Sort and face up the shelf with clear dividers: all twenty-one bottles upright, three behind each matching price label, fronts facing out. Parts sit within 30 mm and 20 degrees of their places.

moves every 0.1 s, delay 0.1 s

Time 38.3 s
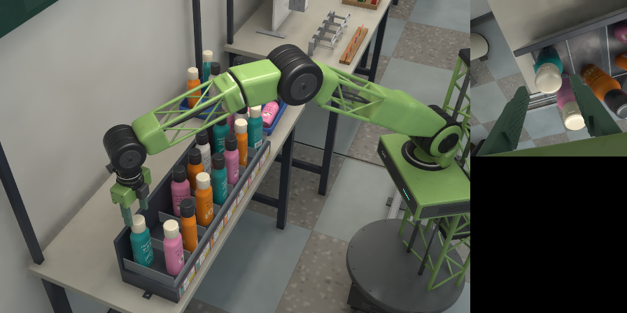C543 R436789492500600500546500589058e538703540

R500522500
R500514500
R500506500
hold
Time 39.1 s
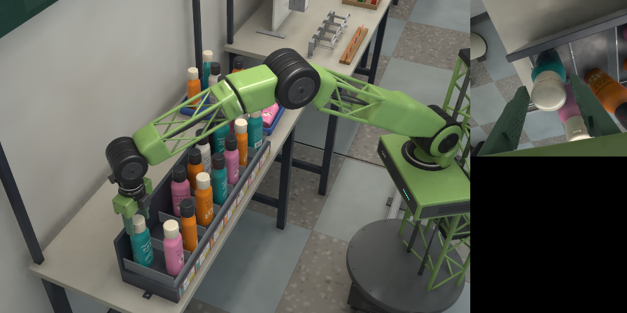C543 R436796492500600500546500589048e537705540

hold
hold
hold
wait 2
R500492500
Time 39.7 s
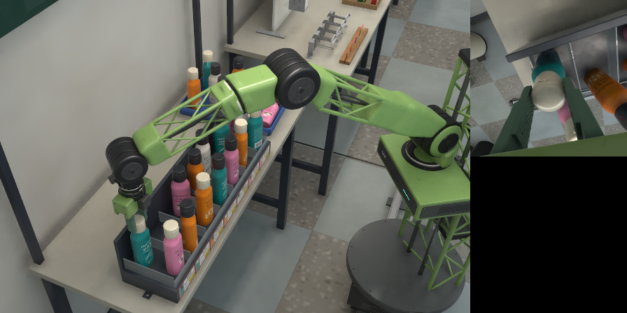C543 R436796492500600500546500589040e537705540

R500482500
R501467501
R501454503
R502446506499499500500
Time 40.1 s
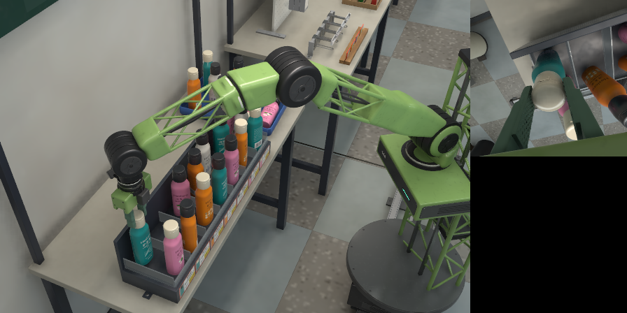C543 R436789492500600500546500589040e538703540

R503445510
R505449517500499501500
R508456524500498501500
R511470532500498500500
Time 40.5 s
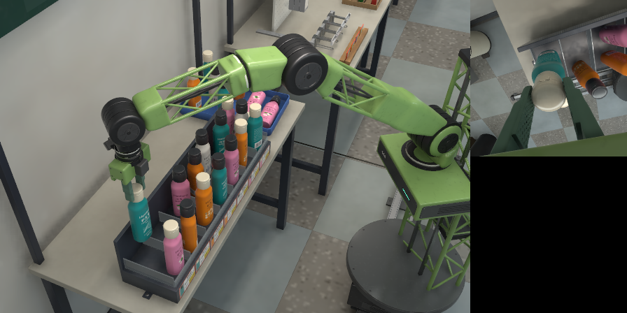C543 R438765498500600500544500590040e544692547

R512486536
R510503533
R509514526500499500500
R507531519500498500500
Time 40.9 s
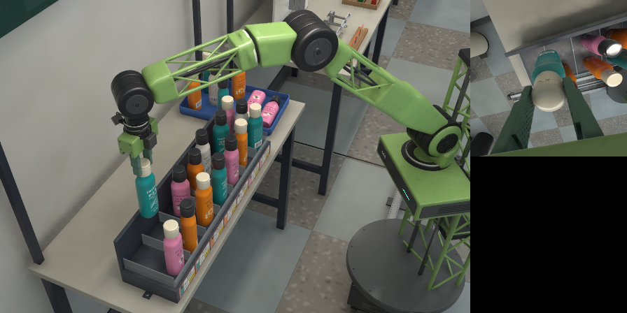C543 R442760511500600500543501590040e549684554

R505544514
R503552508
R502552505500499499500
R501545502
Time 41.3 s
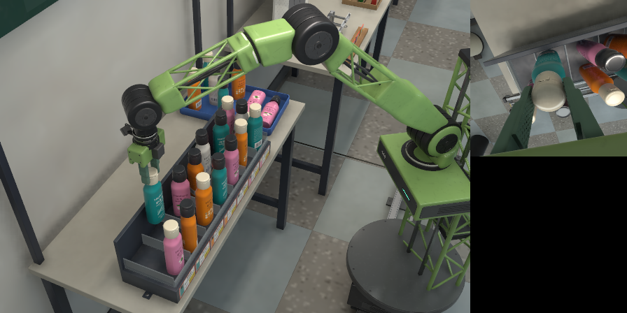C543 R444778517499600499541501591040e548683557

R500536501
R501524500
R501515500
R500505500
